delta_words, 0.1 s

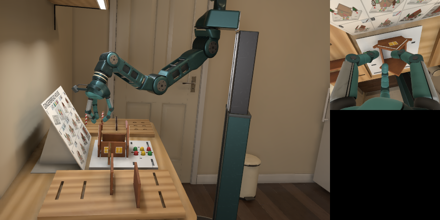R -252 329 1189, 3 99 10, 52 -10 85, 33, tips 0 -25 152, 22 12 152, -21 12 152. Base. Camera 513, 2 22 97, 100 -7 0

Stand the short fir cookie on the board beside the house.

R left 23 up 8 away 49 tipnear 1 cw 5 open 1i500500500m500500500 B500500500
